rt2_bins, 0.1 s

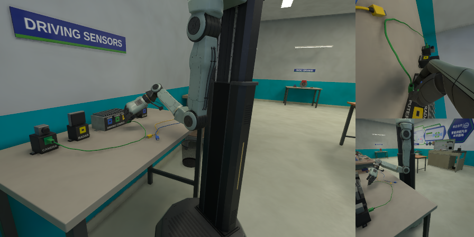R 303 -408 52, 28 -58 -76, 92 40 2, 3, tips 20 42 149, 21 74 150, 9 54 76, -13 52 67. Base. Camera 601 628 351, -52 -81 -26, -85 53 3

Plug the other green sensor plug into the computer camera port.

0 122 131 124 126 129 122 255 128 128 128 128 128 128 128 128 128 128 128 128 128 128 128
